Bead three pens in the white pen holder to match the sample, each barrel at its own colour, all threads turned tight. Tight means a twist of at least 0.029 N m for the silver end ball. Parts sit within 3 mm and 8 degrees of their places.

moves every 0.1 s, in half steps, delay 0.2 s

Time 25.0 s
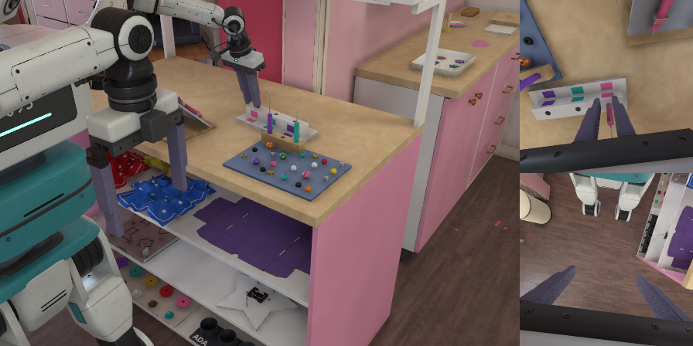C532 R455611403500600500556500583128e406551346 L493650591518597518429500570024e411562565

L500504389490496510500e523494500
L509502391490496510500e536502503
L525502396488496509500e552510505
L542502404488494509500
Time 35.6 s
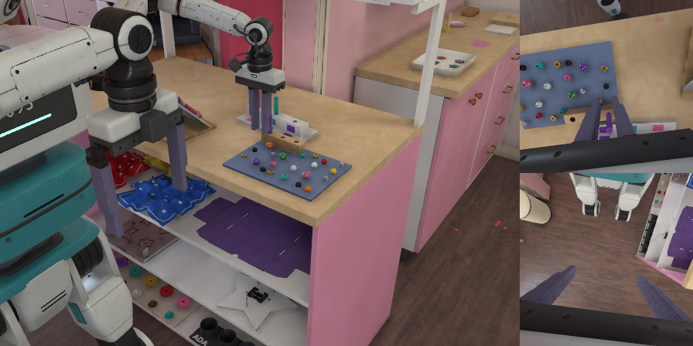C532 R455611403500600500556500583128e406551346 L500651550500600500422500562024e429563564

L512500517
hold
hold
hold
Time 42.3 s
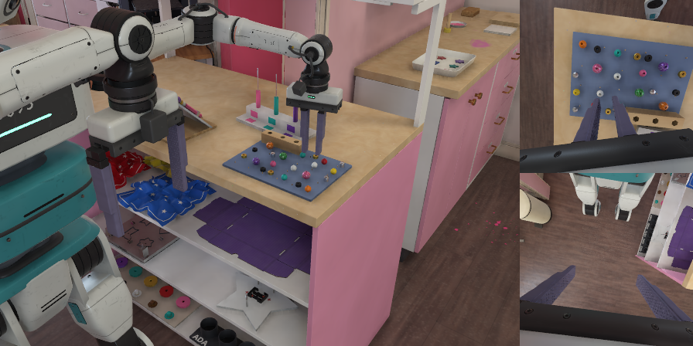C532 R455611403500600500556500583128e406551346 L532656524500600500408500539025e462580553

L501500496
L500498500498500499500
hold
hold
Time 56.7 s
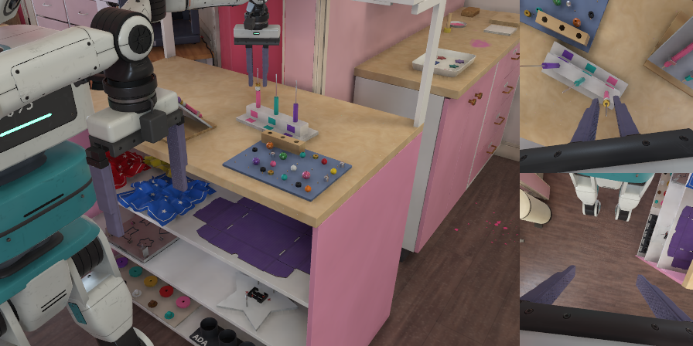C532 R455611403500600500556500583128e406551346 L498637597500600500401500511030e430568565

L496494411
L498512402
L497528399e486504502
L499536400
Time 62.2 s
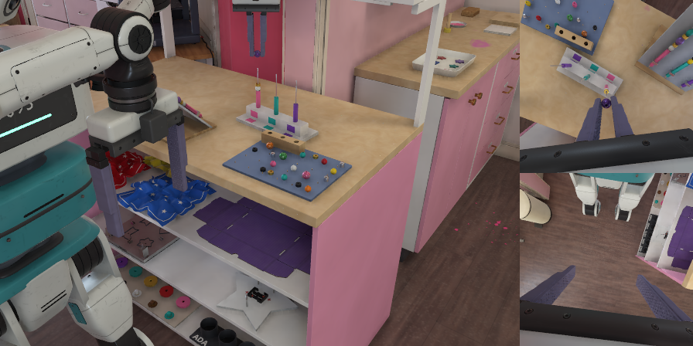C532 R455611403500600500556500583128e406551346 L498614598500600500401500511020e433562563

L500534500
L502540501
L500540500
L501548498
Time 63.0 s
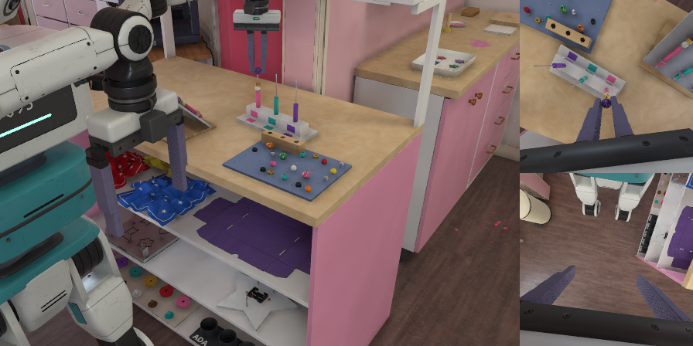C532 R455611403500600500556500583128e406551346 L498629598500600500401500511020e431566565

L500508500
hold
hold
L500500500500500500510
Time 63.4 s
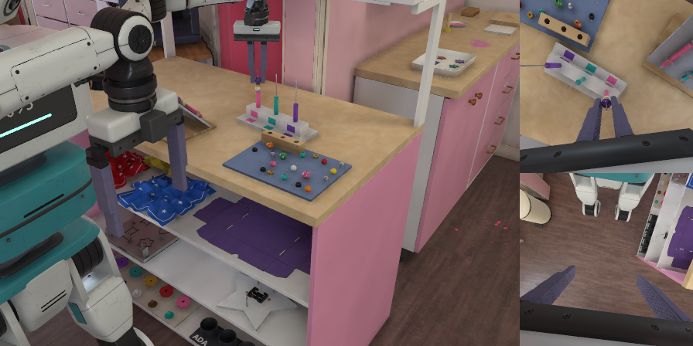C532 R455611403500600500556500583128e406551346 L498635598500600500401500511020e430568565

L500500500500500500507
hold
hold
L500500497
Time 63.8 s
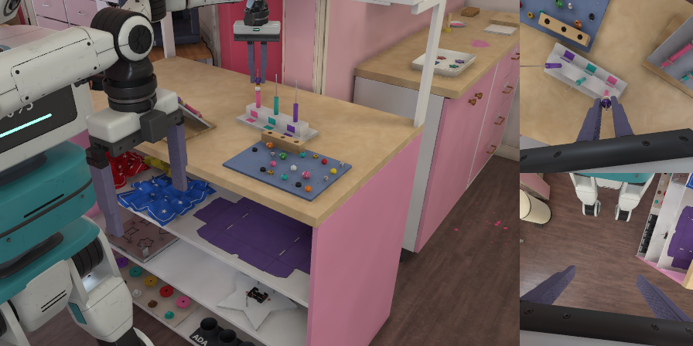C532 R455611403500600500556500583128e406551346 L498635598500600500401500511026e430568565

L497498485
L496498466500498500500
L499498439500494500500
L501502414500488500500
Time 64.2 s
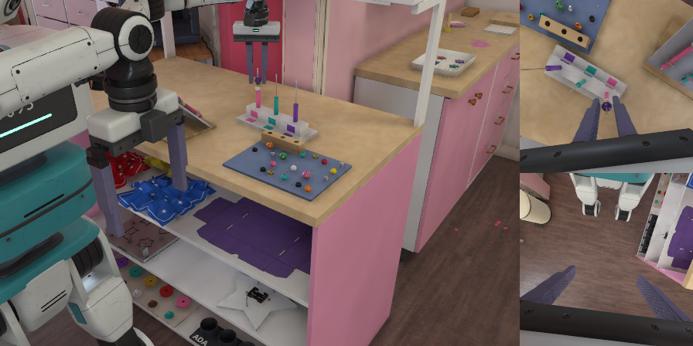C532 R455611403500600500556500583128e406551346 L497635595500600500401500510027e429568565

L505512402500480500500
L509524401499474502500e492504501
L512530400497470500500e504506501
L513532399498468499500e510504500
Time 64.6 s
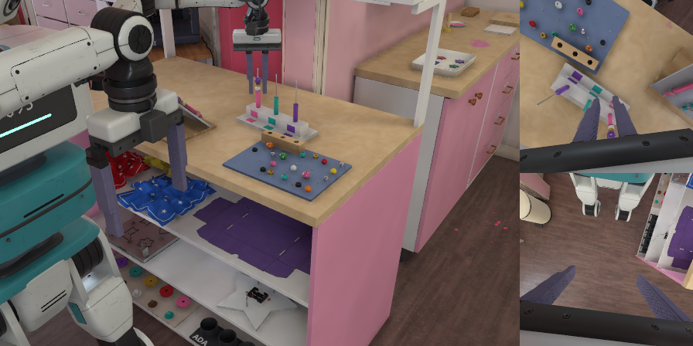C532 R455611403500600500556500583128e406551346 L498636577500600501400500499027e424565566

L510532399498468499500e517498498
L512532400497470500500e525500497
L511534402497470500500e534504496
L512532400498470499500e539510495
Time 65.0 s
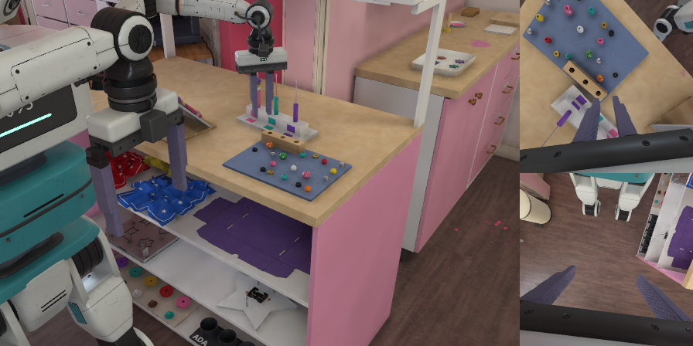C532 R455611403500600500556500583128e406551346 L500643555500600501403500475027e426566566

L512532400500468500500e545514494
L513532401500468500500
L512532403497470500500
L510528409497472500500
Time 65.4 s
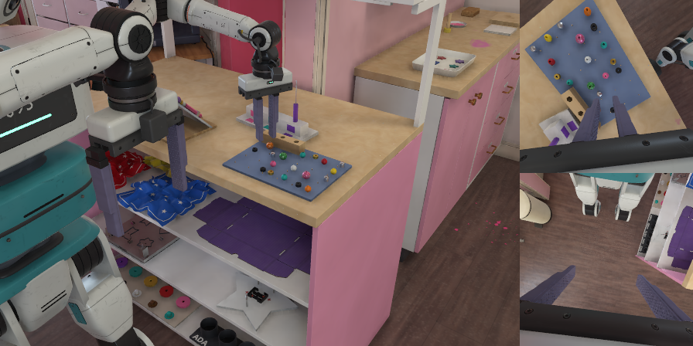C532 R455611403500600500556500583128e406551346 L503650533500600501411500454027e435568564

L507522432498478499500
L505514458500486500500
L502506481
hold
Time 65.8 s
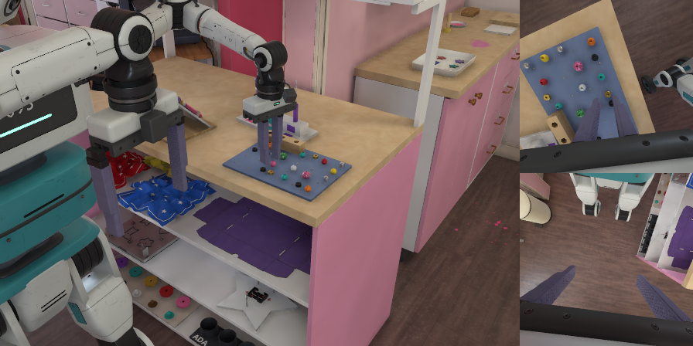C532 R455611403500600500556500583128e406551346 L505656516500600500421500438027e446572561

L500500500498500499500
hold
hold
L500514500
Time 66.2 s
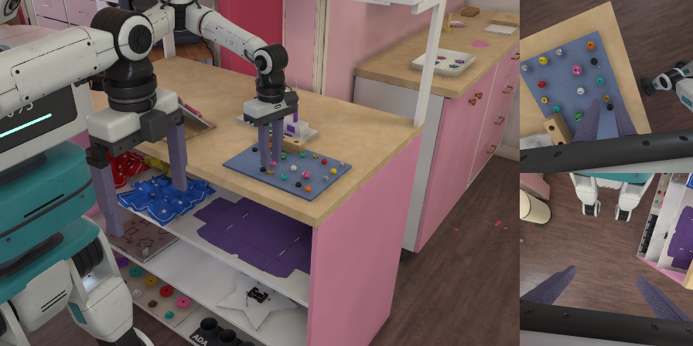C532 R455611403500600500556500583128e406551346 L505657514500600500422500437027e448573561

L502526501
L503532500
L500532500
L500520500
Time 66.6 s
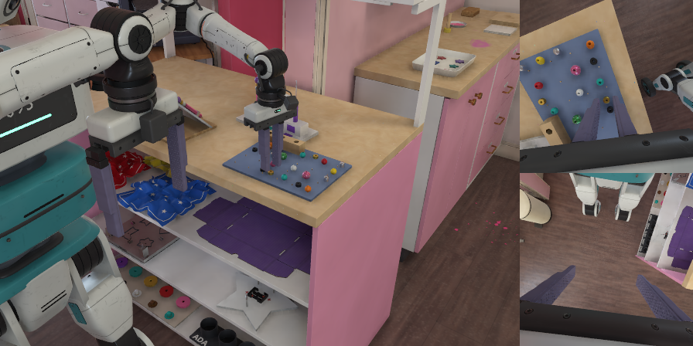C532 R455611403500600500556500583128e406551346 L505660514500600500422500437027e449573560

hold
hold
L500500500500500500484
hold
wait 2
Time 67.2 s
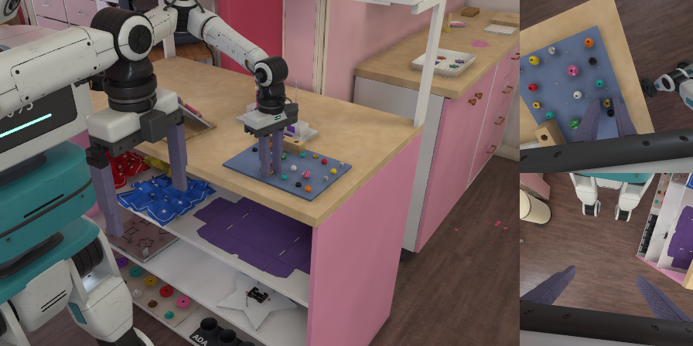C532 R455611403500600500556500583128e406551346 L505664514500600500422500437027e450573560

L500496500
L500482500
L499466504500502500496
L497454523500506500500
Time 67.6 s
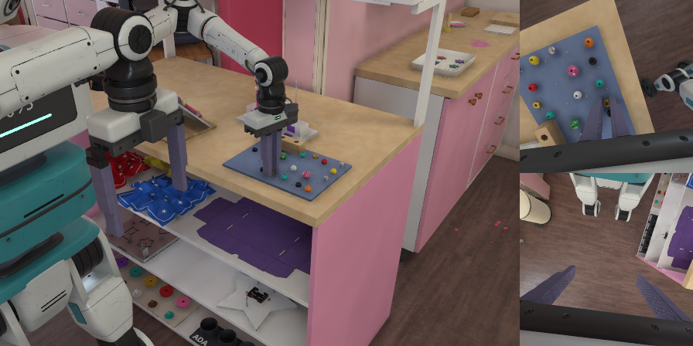C532 R455611403500600500556500583128e406551346 L505664514500600500422500437014e450573560

L494446546500512500500e462488513
L493446571500518500500e449486516
L492450588500524500500
L491452597502526501500
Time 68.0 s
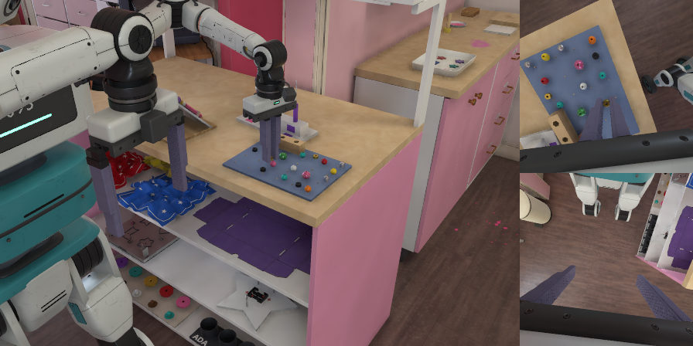C532 R455611403500600500556500583128e406551346 L505654519500600500419500441014e444571562

L491452597502526501500
L491452597502526501500
L491452597500526500500e466496504
L492452598500526500500e472500504
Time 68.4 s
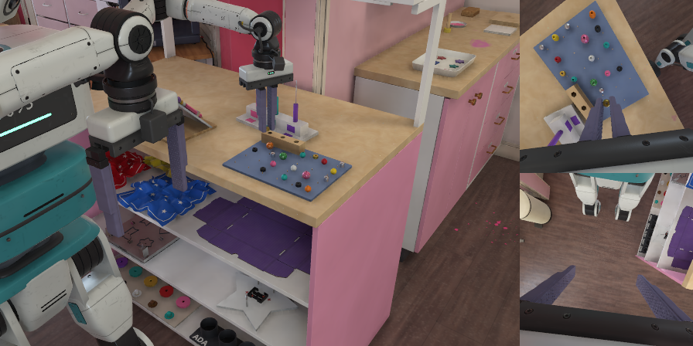C532 R455611403500600500556500583128e406551346 L503643540500600500410500457014e432567565

L492454595502526501500e483500502
L491454597503526500500
L491452597503528500500
L491452597502528501500
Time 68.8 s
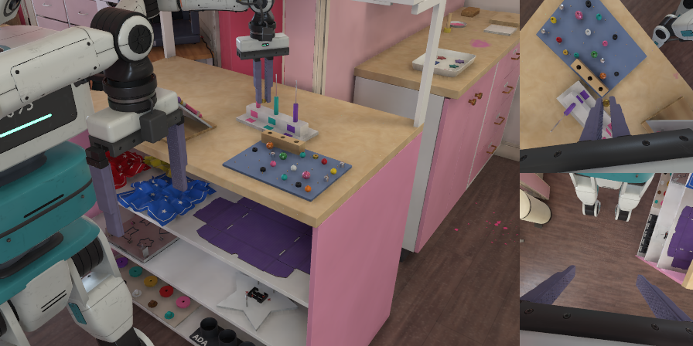C532 R455611403500600500556500583128e406551346 L501632561500600499403500475014e426566566

L494454596502526501500
L492456595503526500500
L492458588503524500500
L494468566503518500500
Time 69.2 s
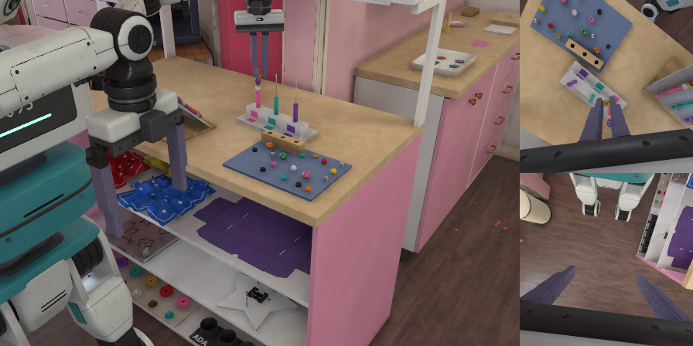C532 R455611403500600500556500583128e406551346 L499622582500600499400500495014e427565565

L497480543503512500500
L498490522
L501498506502502501500
hold
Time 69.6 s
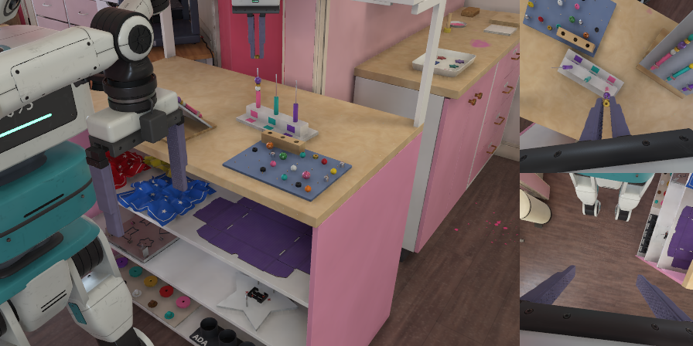C532 R455611403500600500556500583128e406551346 L498615597501600499400501510014e432563564

hold
L502514501
L502530501
L503538500
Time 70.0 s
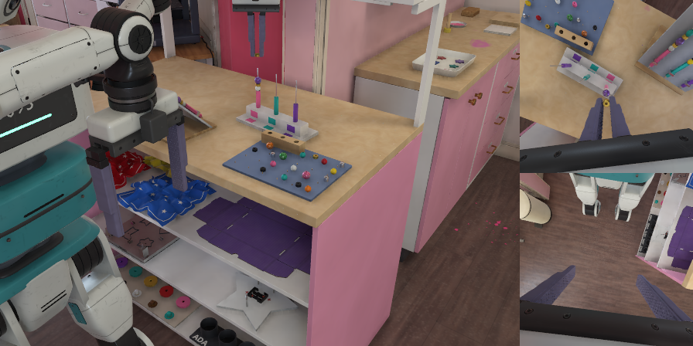C532 R455611403500600500556500583128e406551346 L498614598500600500401500510014e433563564

L500538500
L500536500
L500536500e492518504
L500536500
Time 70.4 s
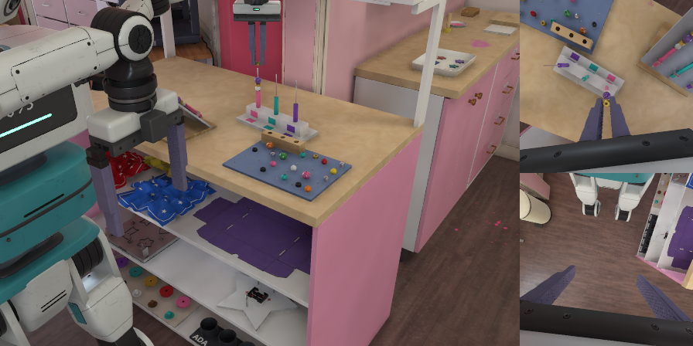C532 R455611403500600500556500583128e406551346 L498622598500600500401500510014e432565564

L500532500
L498520499
hold
hold
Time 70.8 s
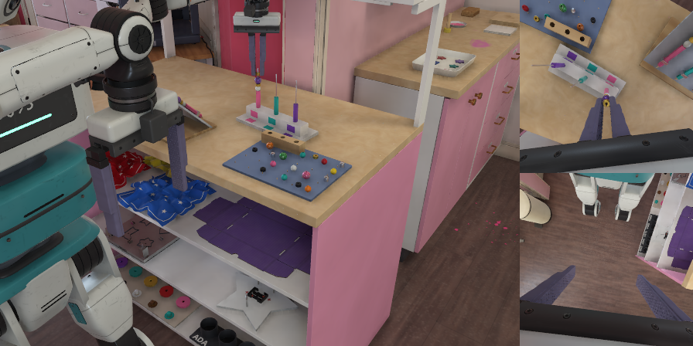C532 R455611403500600500556500583128e406551346 L498629598500600500401500510014e431568565

hold
L500500500500500500511
hold
hold
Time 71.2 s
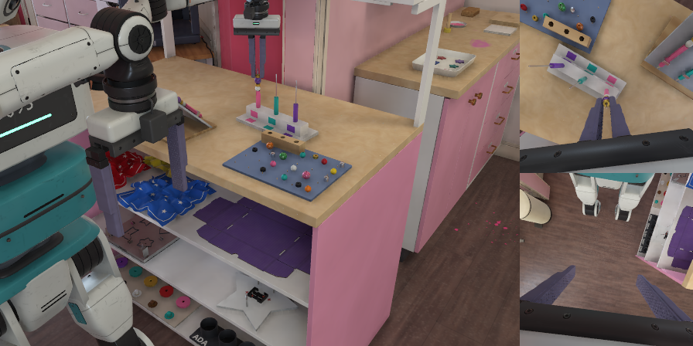C532 R455611403500600500556500583128e406551346 L498630598500600500401500510014e430568565

hold
L500500497
L498498486
L499498469
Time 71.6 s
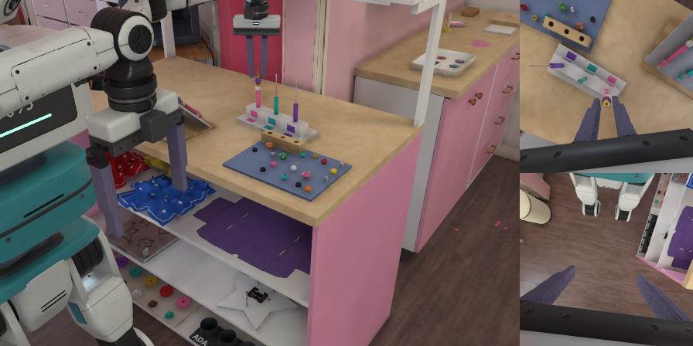C532 R455611403500600500556500583128e406551346 L498630598500600500401500510025e430568565

L500500442
L503506418
L510518406
L516528404e499508502
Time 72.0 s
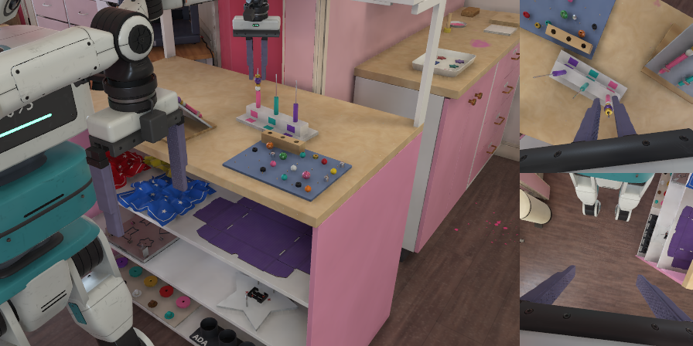C532 R455611403500600500556500583128e406551346 L498630590500600500401500510025e427568566

L519532404e509514502
L521532405
L519532404
L519532404
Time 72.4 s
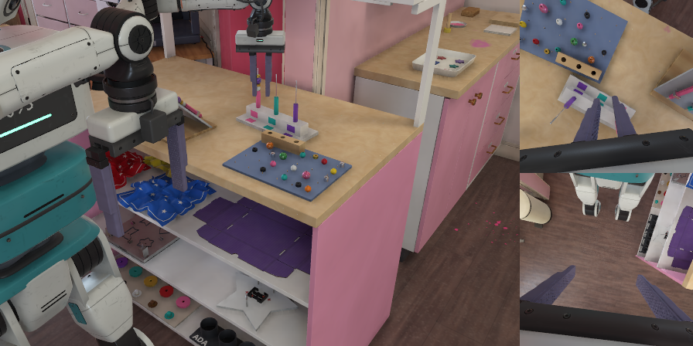C532 R455611403500600500556500583128e406551346 L501635570500600501401500510025e425568566

L521532405
L521532405
L519532404
L519532404
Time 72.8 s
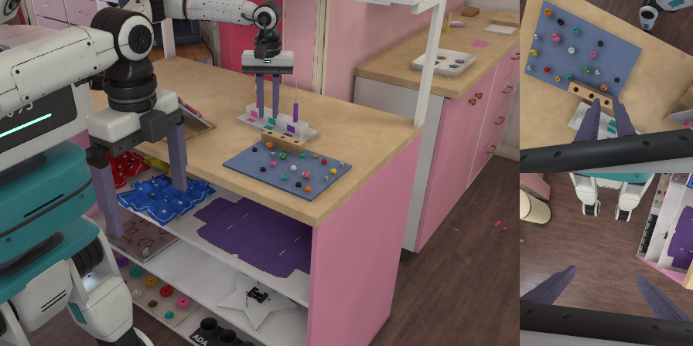C532 R455611403500600500556500583128e406551346 L505643549500600501401500510025e432569565

L521532405
L520532406
L520530409
L519528414
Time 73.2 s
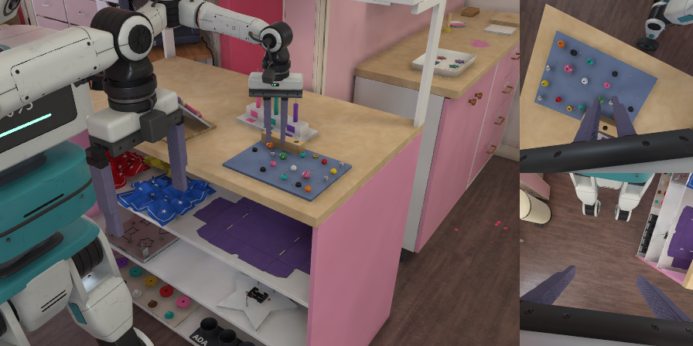C532 R455611403500600500556500583128e406551346 L509650527500600501401500510025e444572562

L513522434
L508514458
L505506481
hold
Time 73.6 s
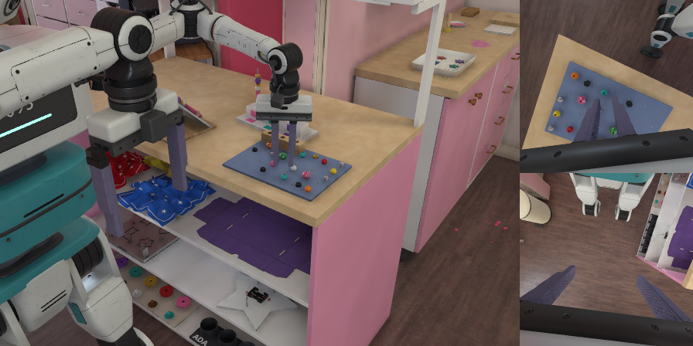C532 R455611403500600500556500583128e406551346 L513656510500600501401500510025e456577557

hold
hold
L499512502
L499526502
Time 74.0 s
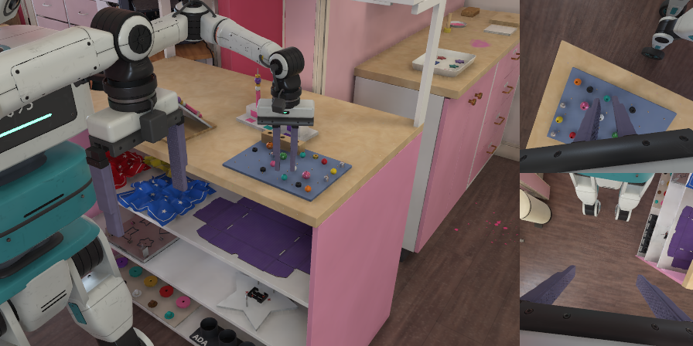C532 R455611403500600500556500583128e406551346 L513657507500600500401500510025e458578556

L499532502
L500528500
L500516500
hold
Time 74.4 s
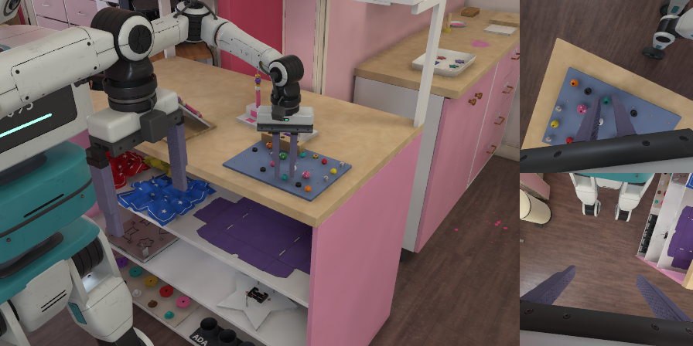C532 R455611403500600500556500583128e406551346 L513662507500600500401500510025e458578556

hold
L500500500500500500487
hold
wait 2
L500498500
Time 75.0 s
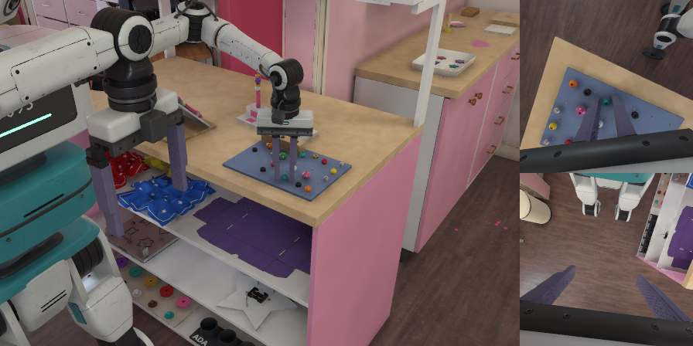C532 R455611403500600500556500583128e406551346 L513663507500600500401500510025e458578556

L500484500
L500468503500500500497
L495458519
L492454539e468490518
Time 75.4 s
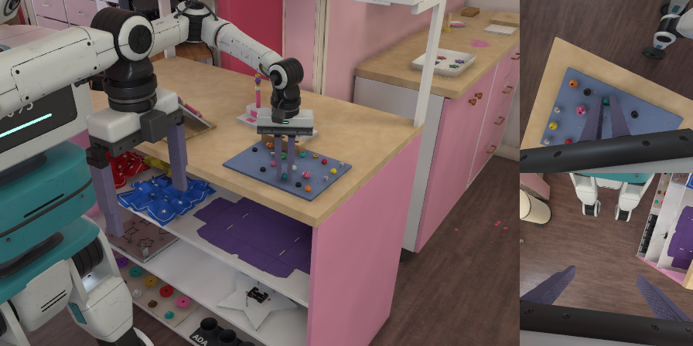C532 R455611403500600500556500583128e406551346 L513662507500600500401500510014e458578556

L490452565e450484525
L487454586e442480526
L482458595e439478523
L483458593e441486520
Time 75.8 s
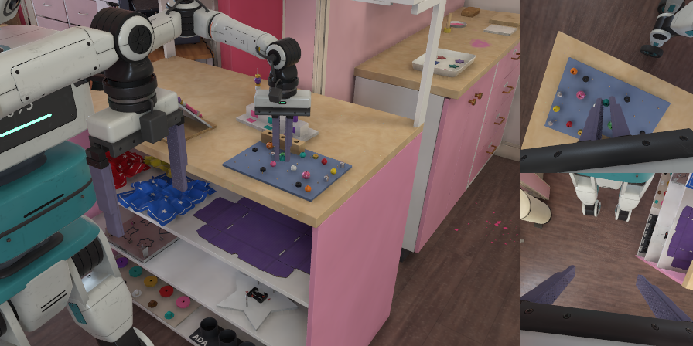C532 R455611403500600500556500583128e406551346 L512652516500600500401500510014e451576559

L483458593e448486515
L483458593e453488512
L485458595
L485458595
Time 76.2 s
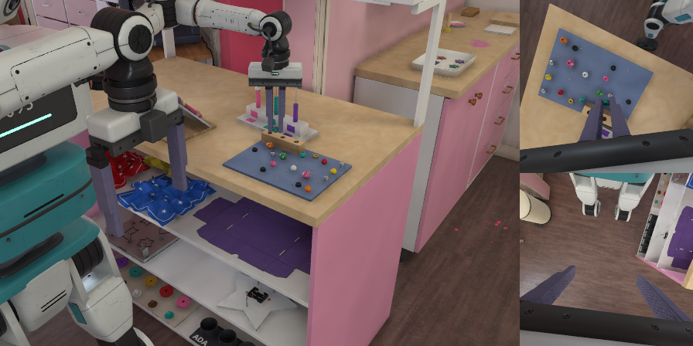C532 R455611403500600500556500583128e406551346 L508642536500600500401500510014e438572564

L485458595
L483458593
L483460593
L484460596
